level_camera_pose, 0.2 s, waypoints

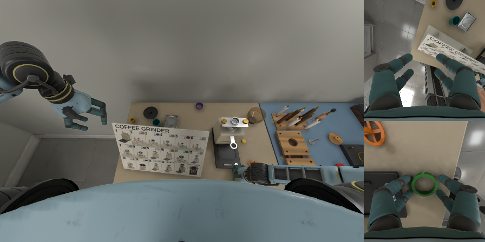R 298 768 65, 0 100 1, 0 1 -100, 52, tips 19 -34 131, 19 35 131, -19 34 131, -19 -34 131. L -297 399 215, 0 100 0, 94 0 35, 44, tips 19 30 131, 19 -30 131, -19 -31 131, -19 30 131. Base. Head 0 62. Camera 1524, 0 88 47, 100 0 0
R575692266500600501500501400052t500500500i500500500m500500500r500500500 L426600304500600500594500535044t500500500i500500500m500500500r500500500 B500500500 E500500

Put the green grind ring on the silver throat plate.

R575692266500600500501500400036t500512500i500488500m500488500r500512500 L426600304500600500594500535045r500501500
